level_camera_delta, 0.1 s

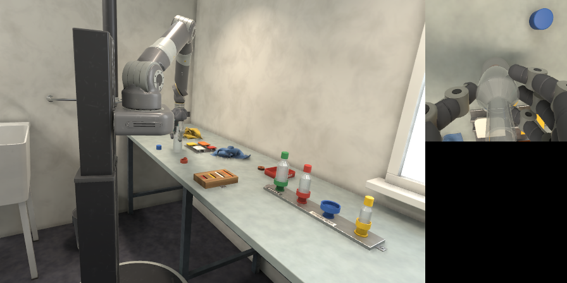R -180 384 1552, -1 100 2, -40 -2 92, 50, tips 0 -36 176, 30 24 178, 0 37 179, -30 23 177. Base. Camera 482, 2 25 97, 100 -7 0

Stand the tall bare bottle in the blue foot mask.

R500498500500500500485t500513496i500495499m500488498r500497499
